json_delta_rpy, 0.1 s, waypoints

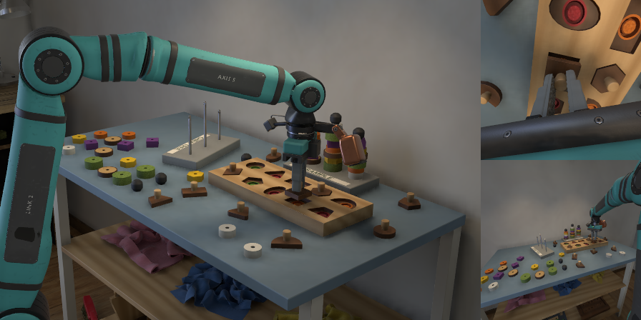R 721 -2 897, 0 0 -100, 66 75 0, 17. Camera 119 -1398 1512, 29 89 -34, 95 -31 1

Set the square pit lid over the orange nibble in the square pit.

{"arm": {"position": {"x": 0.1, "y": -0.1, "z": -4.4}, "rotation": {"roll": 0.1, "pitch": -0.1, "yaw": 0.1}, "grip": 0.10}}
